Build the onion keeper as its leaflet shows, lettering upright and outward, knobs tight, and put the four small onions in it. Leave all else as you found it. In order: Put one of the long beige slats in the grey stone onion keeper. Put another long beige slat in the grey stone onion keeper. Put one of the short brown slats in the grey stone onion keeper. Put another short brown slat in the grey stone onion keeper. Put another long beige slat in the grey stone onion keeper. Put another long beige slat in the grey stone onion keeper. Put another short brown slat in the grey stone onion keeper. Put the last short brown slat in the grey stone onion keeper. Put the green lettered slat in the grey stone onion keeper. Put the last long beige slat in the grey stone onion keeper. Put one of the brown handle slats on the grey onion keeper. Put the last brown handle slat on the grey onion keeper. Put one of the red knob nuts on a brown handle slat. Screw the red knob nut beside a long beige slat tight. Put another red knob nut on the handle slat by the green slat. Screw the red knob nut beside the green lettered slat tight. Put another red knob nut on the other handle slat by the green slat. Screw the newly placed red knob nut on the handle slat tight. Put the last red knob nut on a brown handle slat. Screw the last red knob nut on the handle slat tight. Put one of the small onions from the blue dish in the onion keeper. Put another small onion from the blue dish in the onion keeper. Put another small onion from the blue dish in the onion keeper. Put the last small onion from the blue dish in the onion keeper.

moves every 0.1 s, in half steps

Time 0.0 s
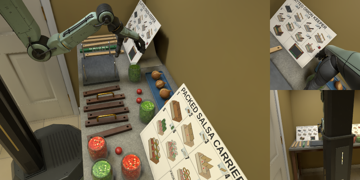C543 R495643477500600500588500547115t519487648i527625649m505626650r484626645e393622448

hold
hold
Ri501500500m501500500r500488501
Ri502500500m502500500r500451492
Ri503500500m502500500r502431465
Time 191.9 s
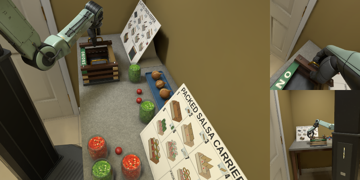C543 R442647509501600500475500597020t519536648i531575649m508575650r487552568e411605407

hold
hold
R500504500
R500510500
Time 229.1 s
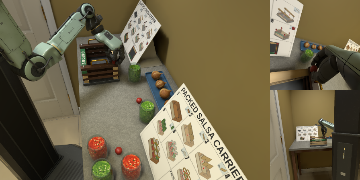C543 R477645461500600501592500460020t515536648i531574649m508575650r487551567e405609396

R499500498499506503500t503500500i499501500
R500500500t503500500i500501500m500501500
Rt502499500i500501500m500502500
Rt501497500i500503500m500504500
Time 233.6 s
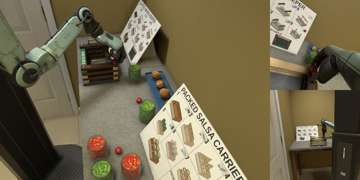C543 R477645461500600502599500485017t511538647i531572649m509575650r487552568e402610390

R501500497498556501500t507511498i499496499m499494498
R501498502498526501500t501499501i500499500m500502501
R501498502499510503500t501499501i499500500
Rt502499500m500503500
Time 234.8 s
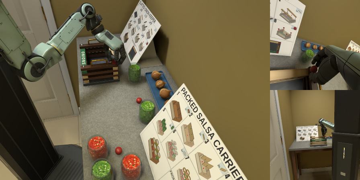C543 R477645461499600501596501471029t519533648i531581650m508580649r487548579e404609394

R498500497501426497500t501503500i500498500m500499500
R499500498501430497500t501512497i499494498m499494498r500500498
R500500500502432499500t502521494i498489497m499490496r500500496
R502500499502434499500t499496501i500502501m500502501r500500501
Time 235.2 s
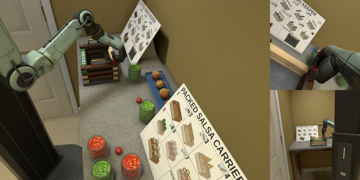C543 R476645461499600500597501525020t522537648i530576649m508576648r487549577e398610383

R503500501502438499500t497494501i501505501
R503500501502442499500t495494501i501504501m501505502
R501500497502442499500m500502501
R499500498502440499500t500500501
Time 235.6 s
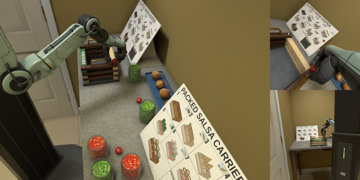C543 R477645461500600500576500565031t518531649i531581650m508581650r487548580e397611381

R500500500503442501500t501501500i500499500m500499500
R500500500501444502500
R500500500500462500500
R500500500500486500500
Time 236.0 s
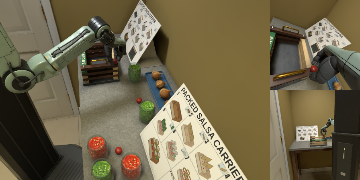C543 R477645461500600500547500588029t519532649i531580650m508580650r487548580e400610383

hold
Rt500502500i500499500m500498500
Rt500505500i500495500m500495500
Rt500505500i500495500m500494500
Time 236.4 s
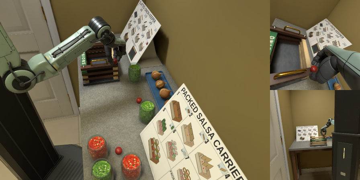C543 R477645461500600500544500590025t519534649i531578650m508578650r487548580e400610383

Rt500501500i500495500m500494500
Ri500495500m500499500
R500500500t501511498i499496499m500495498r500500499
Rt502523493i498492497m499490495r500500497
Rt503528491i498489496m499487494r500500496
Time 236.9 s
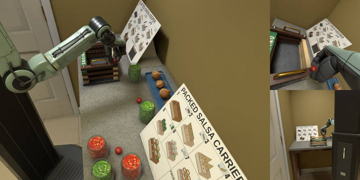C543 R477645461500600500544500590020t519536649i531574650m508575650r487548579e400610383

Rt502524492i499490496m499489495r500500496
R503500501500506500500t502524492m500488495r500500497
R501500502500514500500r500500497
R501498502500532500500t503526491i497489496r500500497
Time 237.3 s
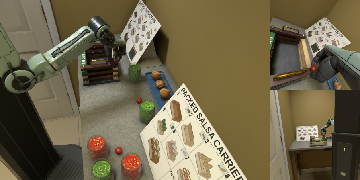C543 R477645461500600500549500587019t519536649i532573649m508575650r487549574e400610382

R501500502500550500500t504529490i497488496m499486494r500501497
R501500502500556500500t505530489i497487496m499485494r500501497
R502498499500558500500t508531488m499484493r500501497
R503500498500560500500t511531488m499483492r500501497
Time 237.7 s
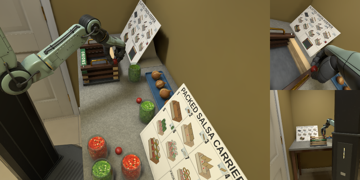C543 R476645461499600501579500561017t512538648i531571649m509576651r487550570e397611381

R505500497500562500500t513531489m498481492r500501498
R505498497500564500500
R504498495498566501500t518531489i498492496m498480491r500501499
R502500496498568501500t519531489i497489496m499482492
